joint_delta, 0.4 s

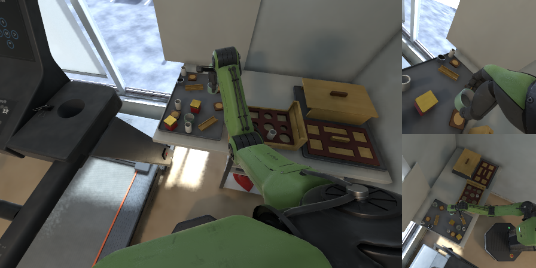R joints 40 7 83 -86 10, 668 -220 145, 1 1 -100, 98 -21 0, 40, tips 15 19 124, 24 73 125, 6 74 125, -10 42 56. Torso joints 708. Base. Camera 118 -18 650, 52 -14 -84, -26 -97 0

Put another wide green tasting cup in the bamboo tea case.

R367597735357667485t500514498i499493499m500493498r500500500 B500500500
